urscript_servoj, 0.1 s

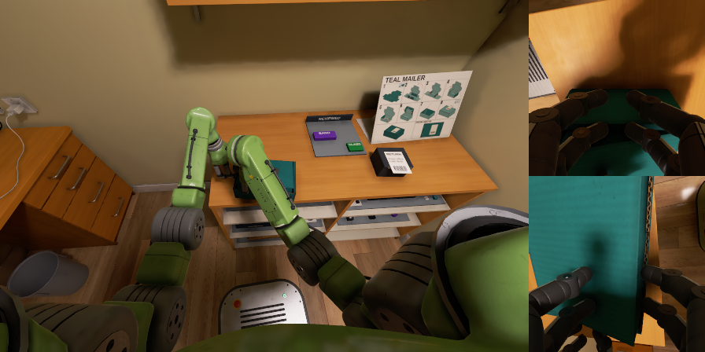R joints -28 -10 59 73 115 141 -19, 500 -25 863, 26 -5 -96, -94 21 -27, 46, tips 19 -31 146, 18 31 146, -18 32 147, -18 -31 146. L joints -10 13 55 40 67 -139 -127, 569 56 846, -5 -21 -98, 97 -25 1, 16, tips 19 16 146, 18 -17 147, -18 -16 146, -18 16 147. Torso joints 637. Base. Camera 103 -10 1473, 56 -8 -83, -15 -99 0
servoj([-0.4849, -0.1746, 1.0247, 1.2805, 2.0023, 2.4656, -0.3329]) # right
rq_move(162) # right
set_thumb([0.019, -0.031, 0.146]) # right
set_index([0.018, 0.031, 0.146]) # right
set_middle([-0.018, 0.032, 0.147]) # right
set_ring([-0.018, -0.031, 0.146]) # right
servoj([-0.1741, 0.2257, 0.9624, 0.7035, 1.1633, -2.4283, -2.2177]) # left
rq_move(222) # left
set_thumb([0.019, 0.016, 0.146]) # left
set_index([0.018, -0.017, 0.147]) # left
set_middle([-0.018, -0.016, 0.146]) # left
set_ring([-0.018, 0.016, 0.147]) # left
set_torso([0.637])
set_base([0.000, 0.000, 0.0000])

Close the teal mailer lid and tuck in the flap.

servoj([-0.4657, -0.1430, 1.0389, 1.2234, 1.9968, 2.4921, -0.3760]) # right
set_middle([-0.018, 0.031, 0.147]) # right
set_ring([-0.018, -0.031, 0.147]) # right
servoj([-0.1817, 0.2134, 0.9349, 0.7272, 1.1229, -2.3989, -2.2318]) # left
rq_move(221) # left
set_index([0.018, -0.016, 0.147]) # left
set_middle([-0.018, -0.016, 0.147]) # left
set_ring([-0.018, 0.017, 0.147]) # left
set_base([0.000, 0.000, 0.0002])
